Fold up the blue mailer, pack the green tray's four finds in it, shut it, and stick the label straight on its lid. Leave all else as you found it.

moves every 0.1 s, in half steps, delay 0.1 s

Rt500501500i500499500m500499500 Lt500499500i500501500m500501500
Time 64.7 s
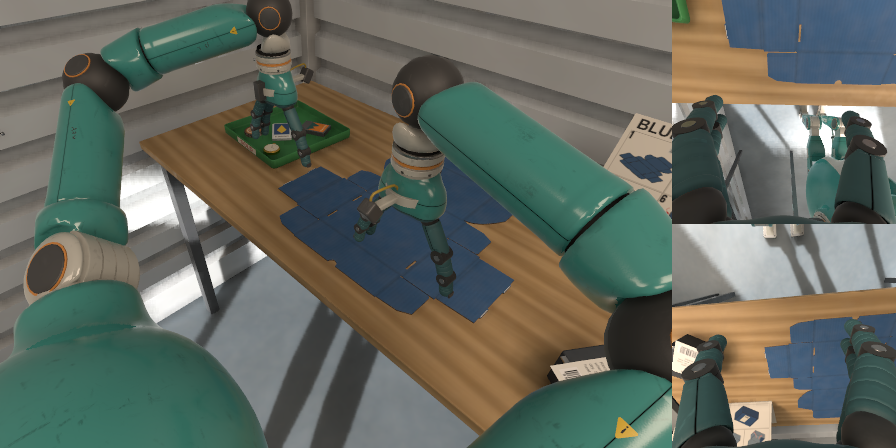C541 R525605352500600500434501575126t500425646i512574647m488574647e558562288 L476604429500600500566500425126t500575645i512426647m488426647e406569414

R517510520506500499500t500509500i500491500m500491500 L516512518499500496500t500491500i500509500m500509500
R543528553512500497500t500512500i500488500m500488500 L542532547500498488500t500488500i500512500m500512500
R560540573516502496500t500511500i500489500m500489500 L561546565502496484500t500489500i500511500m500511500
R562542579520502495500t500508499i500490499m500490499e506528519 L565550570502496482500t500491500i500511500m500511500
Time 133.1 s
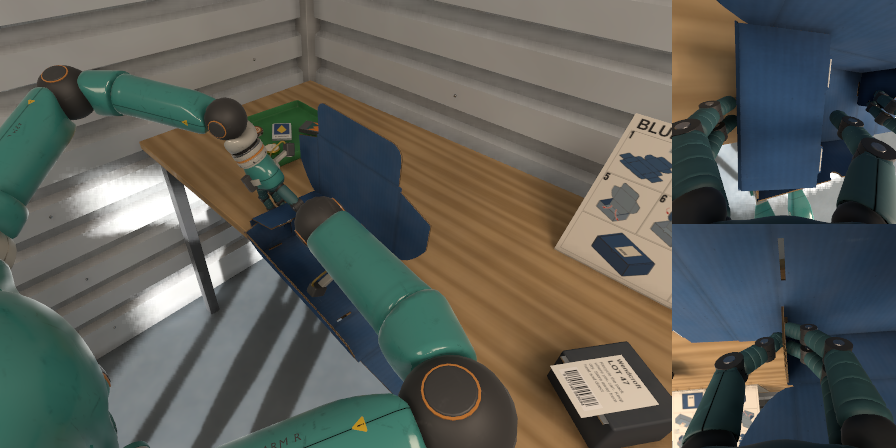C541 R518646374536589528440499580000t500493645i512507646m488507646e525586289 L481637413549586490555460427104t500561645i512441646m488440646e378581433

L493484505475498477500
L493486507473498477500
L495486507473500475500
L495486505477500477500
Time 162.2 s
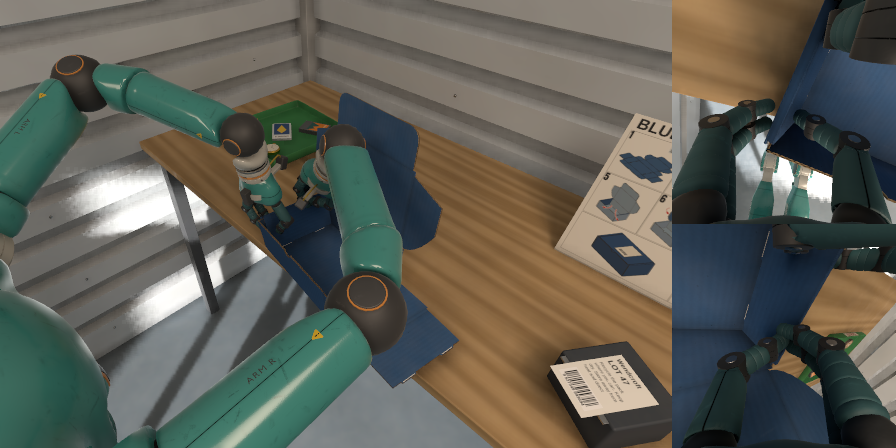C541 R490637425474584548419454537000t500497644i512500646m488509647e509598324 L470644414513598517577501437024t500521644i512480646m488479646e392574427

R508476487496502499500 L507502507507536491500t500488496i500508497m500509497
R516458468494506499500 L507502505507534491500t500492497i500505498m500506498
R522460449488514498500i500499499e520460467 L506500503512524484500t500493498i500503499m500505499
R522478437479522495500t500502499m500496498e517456462 L504502501515512478500t500499500i500500501m500502500
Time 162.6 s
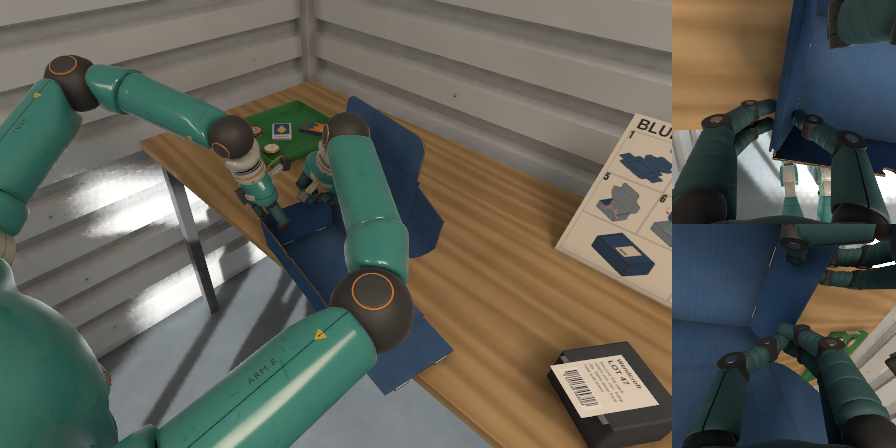C541 R493631419478587544421457544000t500497644i512501646m488505647e512592320 L472644415526595520560500420014t500515643i512485644m488483644e387574429

R520490433477528493500t500503499m500495498 L502502502517504476500t500497500i500504500m500504500
R520500435475528493500t500504498i500497498m500494497 L502502502517502476500
R521518445475528493500t500505498i500496498m500493497 L506502503517504476500
R519546457475528495500t500506498 L504504501515504478500m500503500e486502504
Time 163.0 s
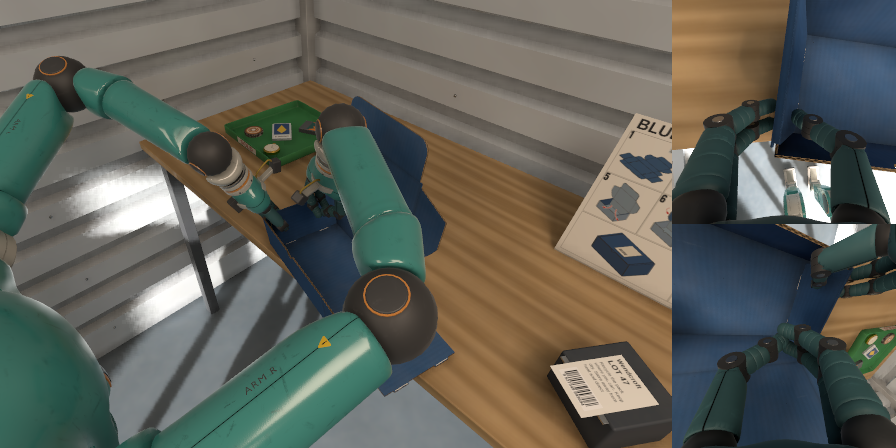C541 R498631405491594532431471566000t500497643i512501646m488504646e514586313 L473644416543585530557500418014t500516644i512486645m488484645e382576430

R514574470475528495500t500501500i500499500m500497499 L502502502510502487500t500498500i500502499m500501500
R513592478477526495500t500498500i500501500m500499499 Lt500500501i500501500m500500501
R509586489485518496500t500497500i500502500m500499499 Lt500501501i500499500m500499501
R503564496494508497500e499520508 Li500501500
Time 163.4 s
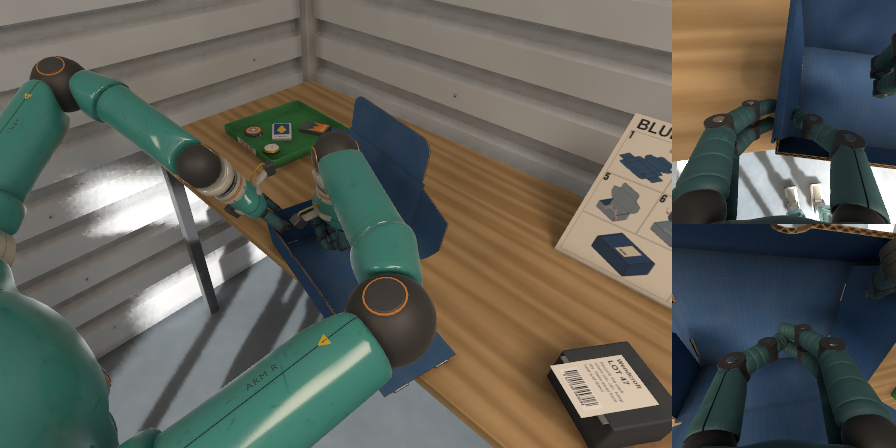C541 R500646399498598518443484581000t500496644i512502646m488505647e514589315 L474644416549581533556500417015t500517645i512485646m488484646e381576431

R500552498t500499500i500501500m500498499 Li500499500
R500542500498500500500 Lt500501500
R502526500m500497499 L511504507500500498500
Rt500502500i500500501m500496499 L522504515502500498500i500499501m500499500
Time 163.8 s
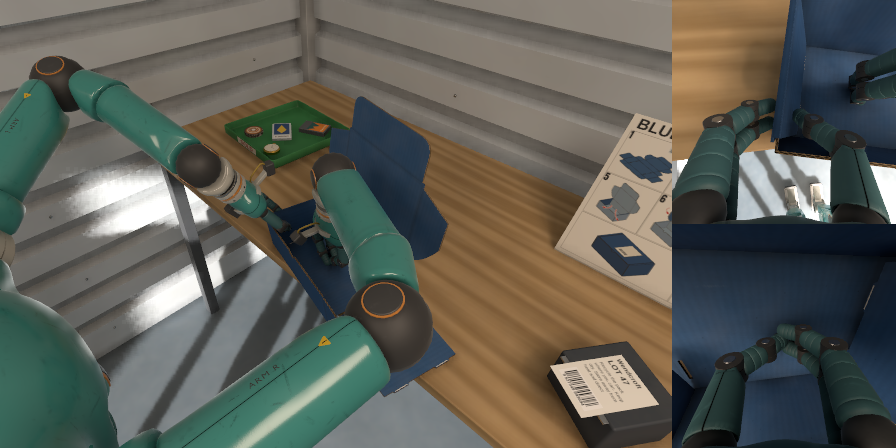C541 R500654399499599517445485582000t500496643i512501644m488504646e514593316 L474644416549580533556500417018t500519645i512484646m488483647e382576431

R502522498t500507498i500496499m500492497 L527504521502500498500
Rt500511495i500492497m500489495 L527504521503500496500
L527502521503500496500t500501500i500498500m500499500
L527502521501500496500
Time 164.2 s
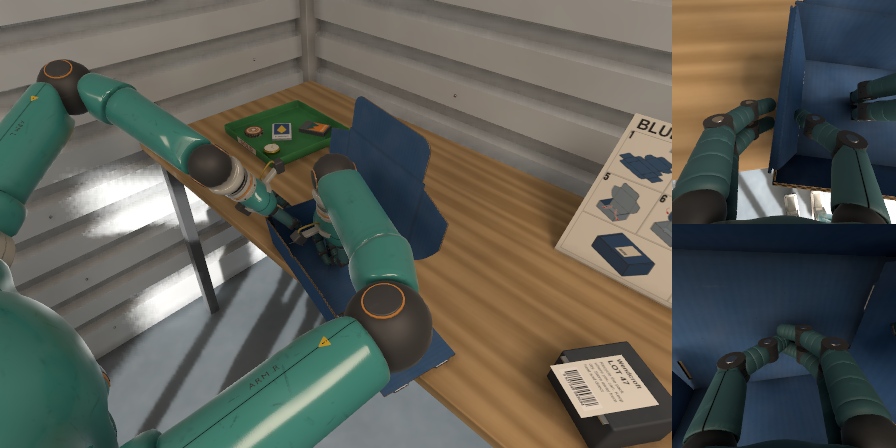C541 R500654399499599517445485582000t500498643i512500644m488503646e514593316 L480644420551578535556500417020t500520645i512483647m488482647e384577431

Rt500510496 L529504521501500496500
L527504519503500496500i500505500m500504500
L516502512t500499500i500505500m500505500
L505502505502500498500t500499500i500505500m500505500
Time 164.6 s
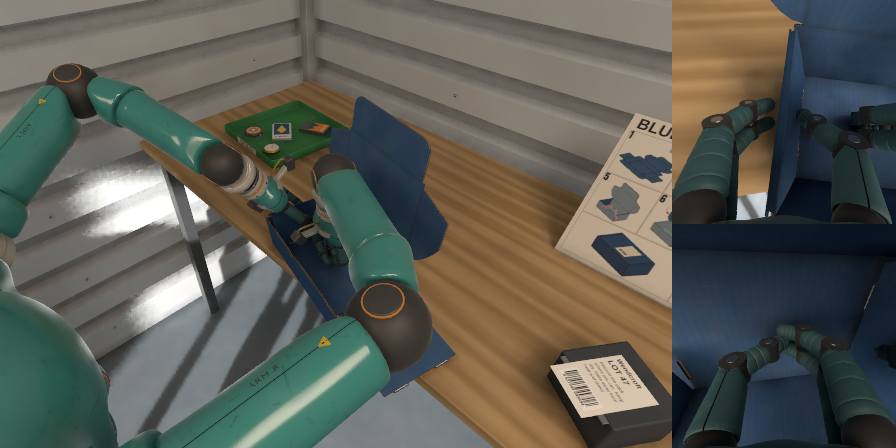C541 R500654399499599517445485582000t500499643i512501644m488503646e514593316 L485645424553576536556500417020t500522646i512485647m488484647e387579431

Rt500509495 L501504504t500499500i500505500m500505500
L499504504502500498500t500499500i500505500m500505500
Li500505500m500505500
L501504504i500505500m500505500
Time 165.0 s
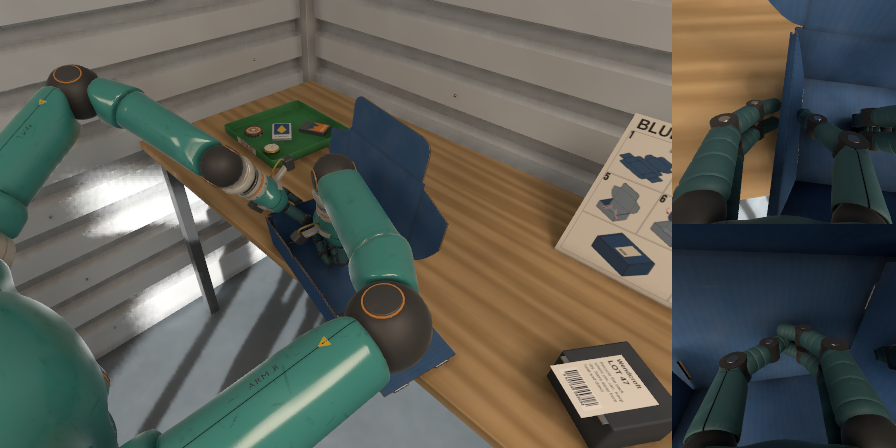C541 R500654399499599517445485582000t500499643i512501644m488503646e514593316 L485645424555575537556500417017t500522646i512489647m488489647e386579431

L501504504502500498500i500505500m500500499
L501504504t500495499i500502499m500503499
Lt500489496i500505497m500506497
Lt500483494i500509495m500511496
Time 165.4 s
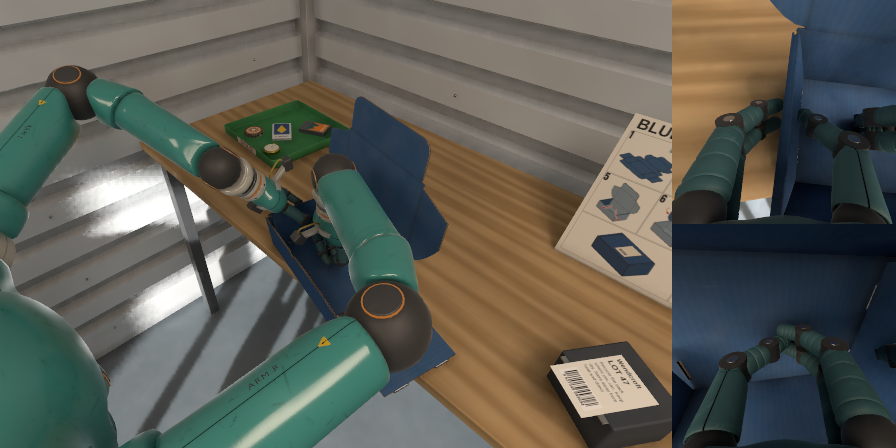C541 R500654399499599517445485582000t500499643i512501644m488503646e514593316 L485645424556574537556500417013t500522646i512492647m488491646e386580431

Li500510495m500511495
hold
Lt500486495i500509496m500510496
hold
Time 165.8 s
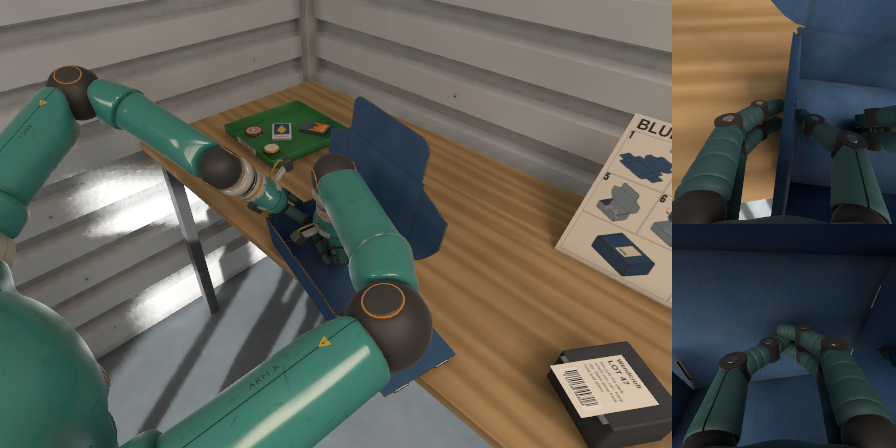C541 R500654399499599517445485582000t500499643i512501644m488503646e514593316 L485645424556574537556500417009t500519645i512494645m488493646e386580431

L504504501500502500500
L506508501500504500500
L508512503500504500500
L510514503500504500500
L512518502500506500500
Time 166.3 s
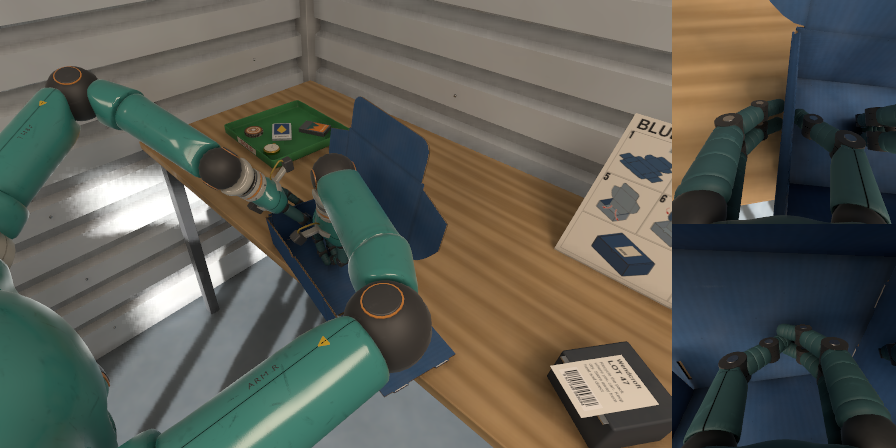C541 R500654399499599517445485582000t500499643i512501644m488503646e514593316 L485646425556574537554500416006t500517644i512494645m488493645e386580431

L514520502
L516522502498506502500t500492497i500510497m500511496
L516524502498506502500
Le508502499
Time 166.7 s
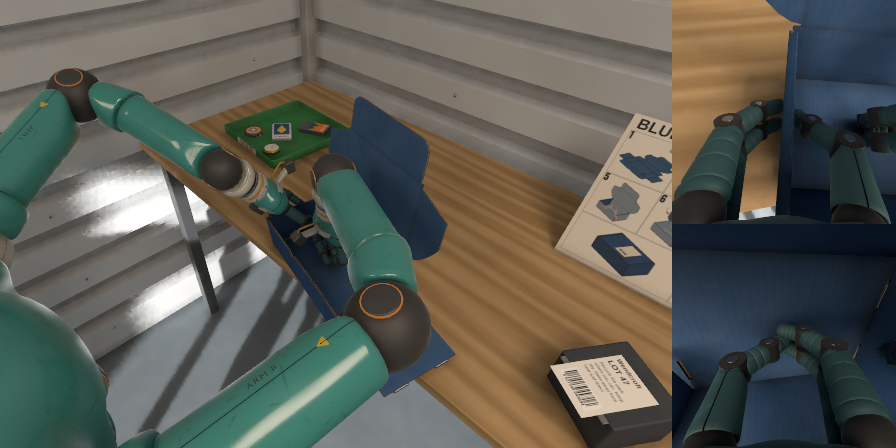C541 R500654399499599517445485582000t500499643i512501644m488503646e514593316 L486647425558574535551500414004t500514643i512493646m488493646e386582432

L510514499i500512495m500512495
hold
hold
L510518501502502498500
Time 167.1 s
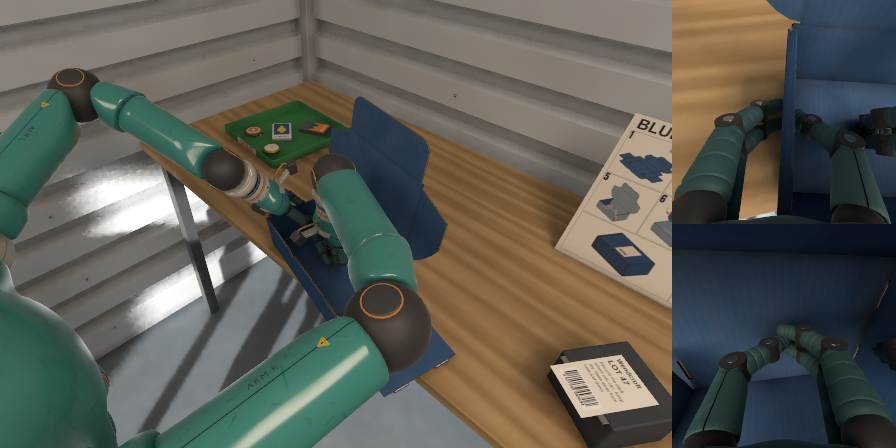C541 R500654399499599517445485582000t500499643i512501644m488503646e514594316 L487648425558574534551501414004t500514643i512493646m488493646e386581431

L510524501503502494500
L508528503503502492500
L508528503503502494500
hold
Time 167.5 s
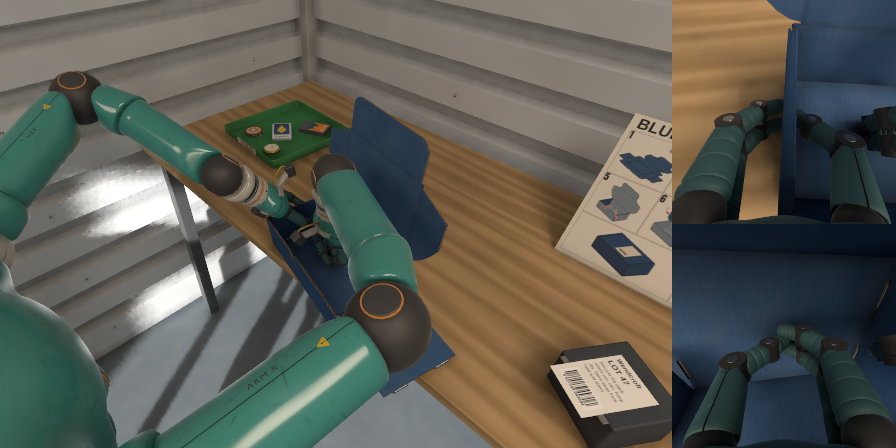C541 R500654399499599517445485582000t500499643i512501644m488503646e514594316 L487649426562570536550500413004t500515643i512494646m488493645e386583432

hold
L506518501t500490496i500509496m500509496
hold
L506520501498500500500
L506522501501500496500
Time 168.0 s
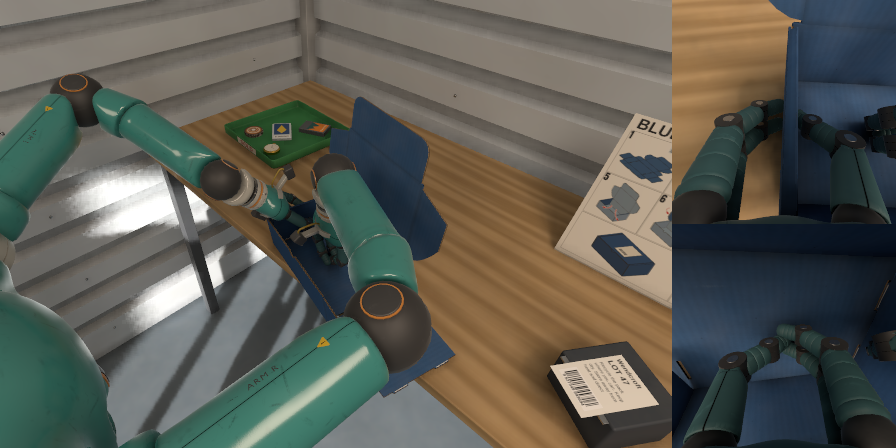C541 R500654399499599517445485582000t500499643i512501644m488503646e514594316 L487650426563569536550500413004t500515643i512494645m488494645e385584433

L506524501505500491500
L506526503507500489500
L508528503507500489500
L508528503507500489500
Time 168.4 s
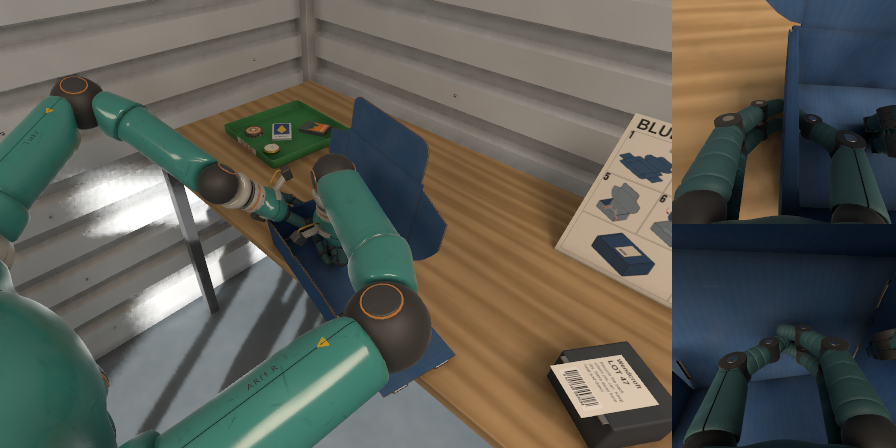C541 R500654399499598517445485582000t500499643i512501644m488503646e514594316 L487650426566565537549499413004t500515643i512494645m488493645e384586433

hold
hold
L508532503512498486500t500492497i500508497m500508497
L508532503516498480500t500494498i500507497m500507498
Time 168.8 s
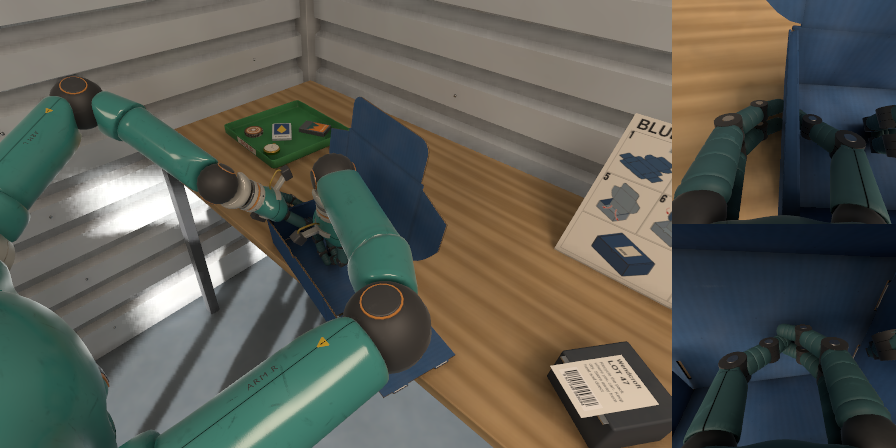C541 R500654399499599517445485582000t500499643i512501644m488503646e514594316 L488649426567564538549500413004t500515643i512493645m488493645e384586433

L506536503513498478500t500495498m500506498
L502544502512498480500t500495499i500506498m500506498
L500548500508496485500t500496499i500506498m500506498e509544507
Lt500497499m500505498e513536504
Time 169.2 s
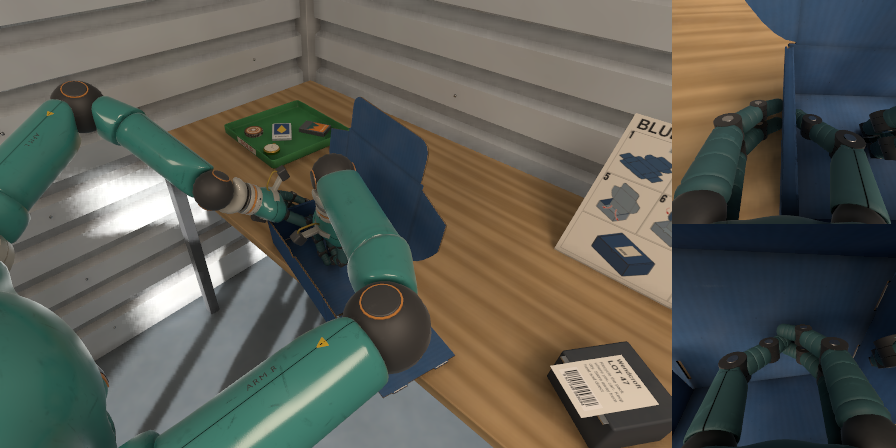C541 R500654399499599517445485582000t500499643i512501644m488503646e514594316 L489647426573556540548501412006t500515644i512492646m488492646e383588434

hold
Li500506498
hold
Lt500498499
hold
Lm500505498
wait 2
L498542500498494500500
L500528502495494507500
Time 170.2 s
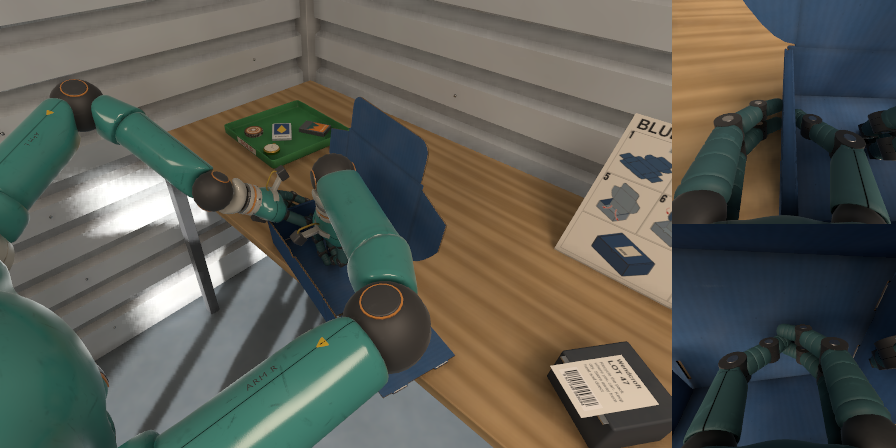C541 R500654399499599517445485582000t500499643i512501644m488503646e514594316 L489647426572557539547501412006t500515644i512492647m488492646e384586434

L502510502495496509500
L506492501499498508500t500498500i500504499m500504499
L506492499499498504500t500499500i500501500m500501500
L506494499t500501500i500499500m500499500
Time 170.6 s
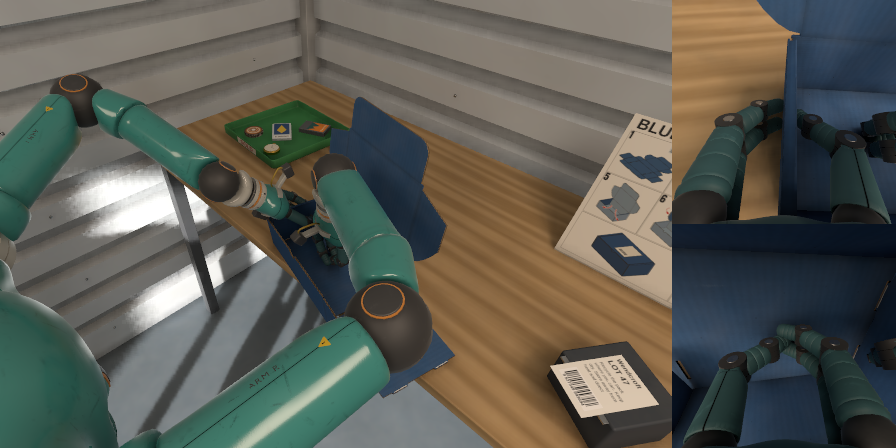C541 R500654399499599517445485582000t500499643i512500644m488503646e514593316 L489648426565566537550500413006t500516644i512492647m488492646e385583432

Lt500502500i500498500m500498500
Lt500502499i500497499m500497499
hold
hold
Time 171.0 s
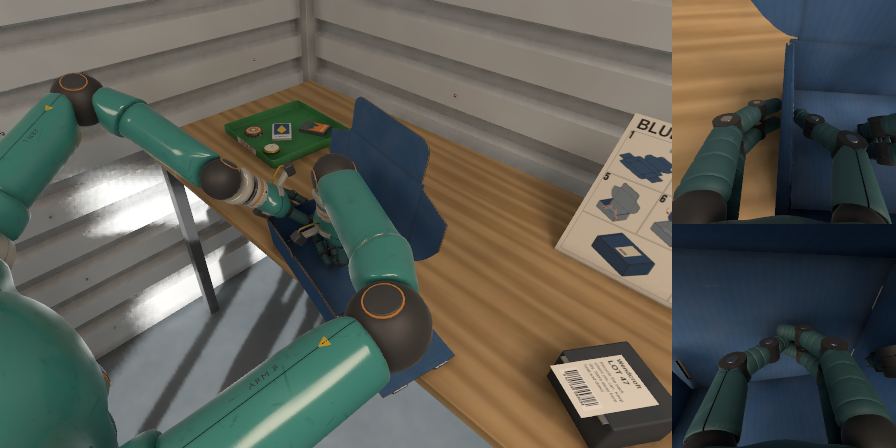C541 R500654399499599517445485582000t500499643i512501644m488503646e514593316 L489647426565566538550500413012t500519644i512490647m488489647e385584432

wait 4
Lt500498500
hold
hold
R502516498t500508496i500493498m500491496 L509502505500502502500t500497499
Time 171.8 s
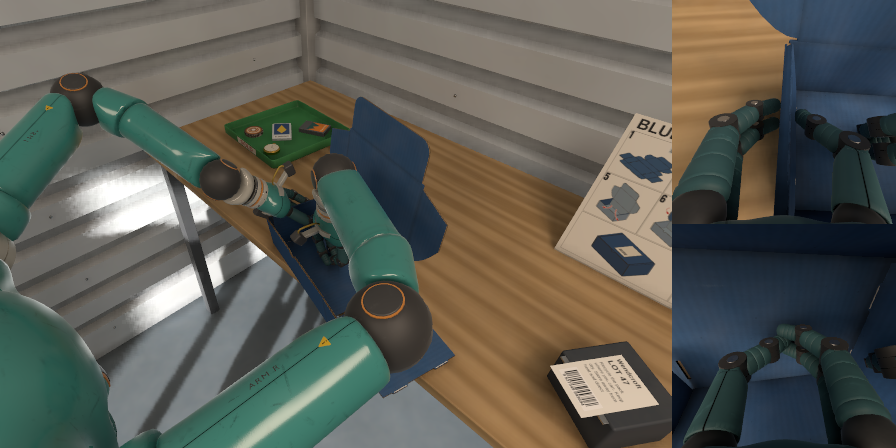C541 R500654399499599517445485582000t500499643i512500644m488503646e514593316 L489647426566565538550500413014t500520644i512489646m488488646e385584432

R502514498t500507496i500494498m500492496 L515502508499502504500
R502510498t500507497i500494499 L517504510497500504500t500497499
R502506498t500506497 L517504508499500504500t500502502i500503501m500502501
R502502500m500493496 L511502505t500504502i500504501m500503501
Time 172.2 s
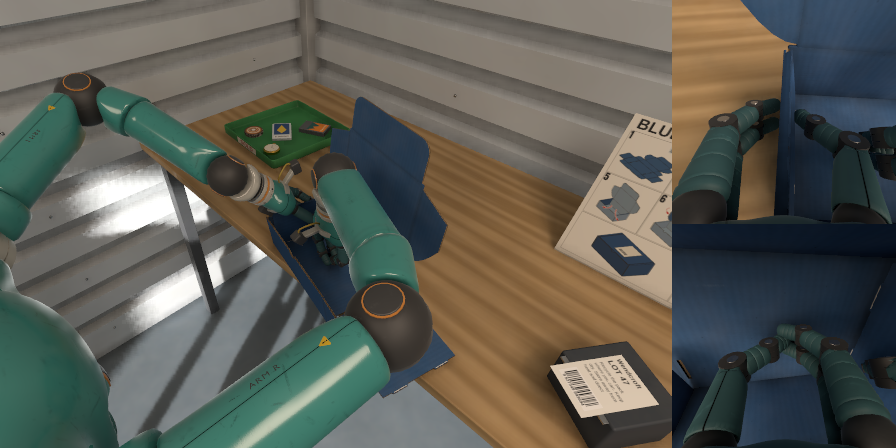C541 R501654399499599516445486582000t500498643i512501645m488503646e514593316 L492647427564568536549500413014t500519644i512488646m488488646e388583432

R502498500t500506497i500495498m500494497 L504502501i500499500
R501486496500496498500t500489505i500513505m500511504 Lt500497499i500501498m500500499
R503474494502494498500t500458510i500542508m500544507 L500504500t500491497i500504497m500502498
R505466493500494498500t500434505i500561504m500567501 L500504500t500487496i500508497m500505497
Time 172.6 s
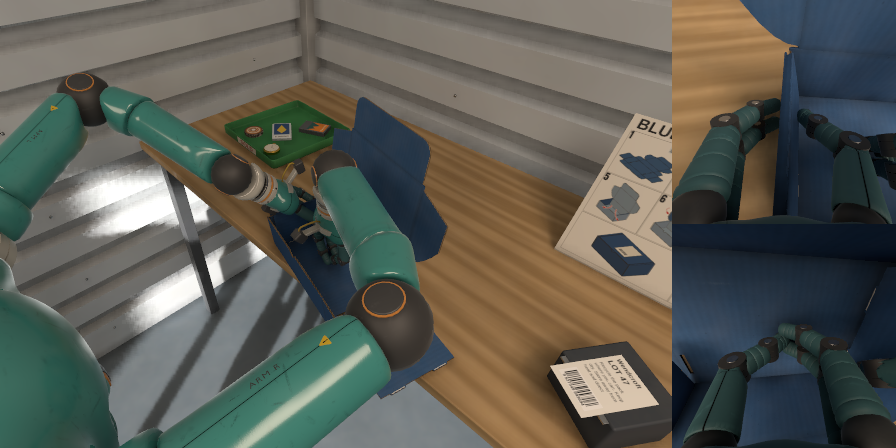C541 R501651398500599516443486581009t500487648i512513650m488514650e515592315 L493647428564568536549500413014t500521645i512489646m488489646e388583432

R503468494500492498500t500443499i500552500
R503468496500492498500t500464493i500538494m500536493 L500502500i500508498m500506498
R503468494500492498500t500481493i500522494 Li500507498m500506499
R503466496500492500500t500490496m500512495e497476494 Lt500494498
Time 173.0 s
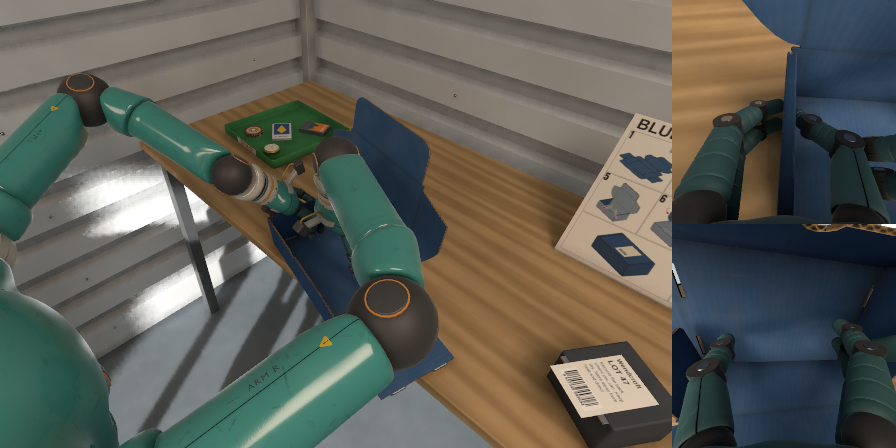C541 R502645397500599516439488578117t500431648i512565650m488565650e515590314 L493648428564568537549500413005t500515644i512493645m488492645e388583432

R501466496500492500500m500513495e497478494
R501466496500492498500t500498500m500514495 Lt500493497i500506498m500505498
R501468494500490498500t500500501m500514495 L502502498t500492497
R503468492500486498500t500501500m500512495
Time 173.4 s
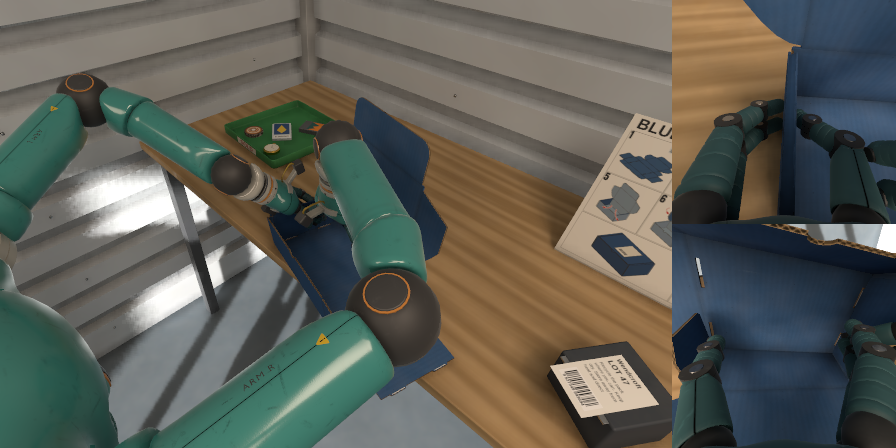C541 R503637395500599515433489573126t500424645i512574647m488577646e514585313 L493648428564568536549500413005t500515644i512494645m488493645e388584432

R506472487499482496500t500501500m500502499
R506478485499480494500m500495502
R504482483499478494500m500493503
R504486483498478496500
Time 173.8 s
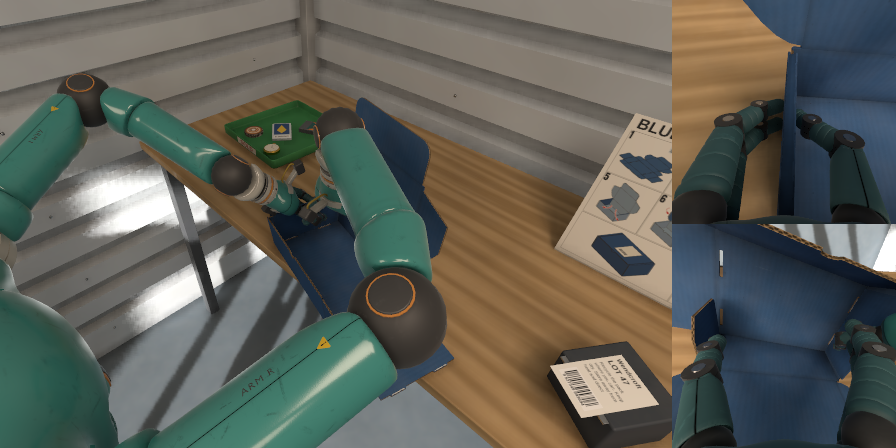C541 R504632392502599515423492563126t500425645i512574647m488577646e515582310 L493648428564568537549501413005t500515644i512493645m488493645e388584432

R504490483498478496500
R504492483499478494500
R504494483499478494500
R504496485498478496500
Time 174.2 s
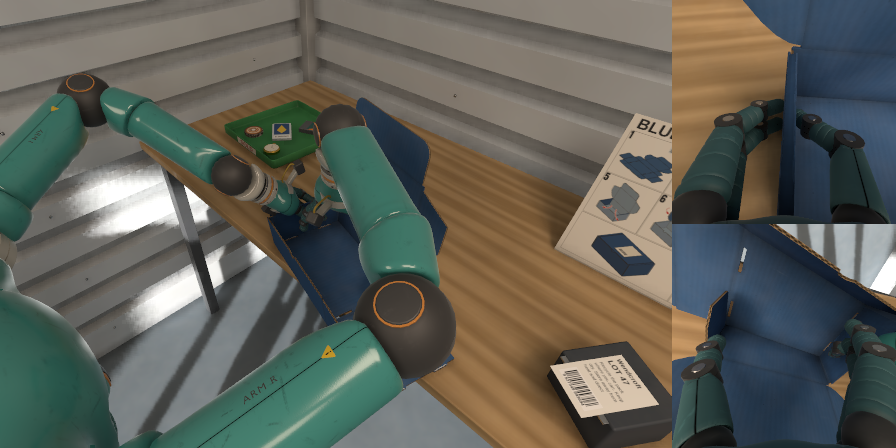C541 R505630388503599514413495549126t500424645i512574647m488574647e517582307 L493648428564568537549501413005t500515644i512493646m488493645e388584432

R504498485498478496500e502490488
R504500483499478494500e504492487
R502498484499478494500
R504500483499478496500
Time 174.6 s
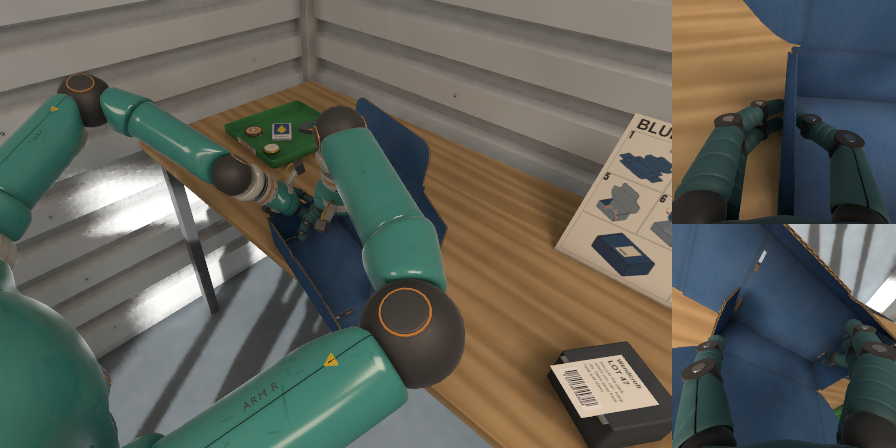C541 R505629385504599514406499533126t500424645i512574647m488574647e518581304 L493648428564568537549501413005t500515644i512493646m488493645e388584432

R504500485499478496500
R504502485497478494500
R504502483497478494500
R502502484499478494500
